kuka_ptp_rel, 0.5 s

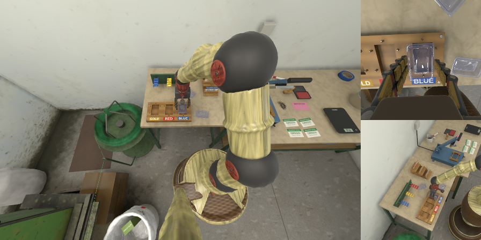R joints -15 6 30 104 -1 39 20, 504 124 875, 1 -1 -100, -8 -100 0, 65. Torso joints 138. Base. Camera 38 187 1608, 44 -5 -90, -10 -99 0

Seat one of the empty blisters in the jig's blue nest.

PTP_REL {A1 0.63, A2 1.01, A3 0.83, A4 -0.13, A5 0.22, A6 -1.74, A7 -0.80}
GRIP(63.4)
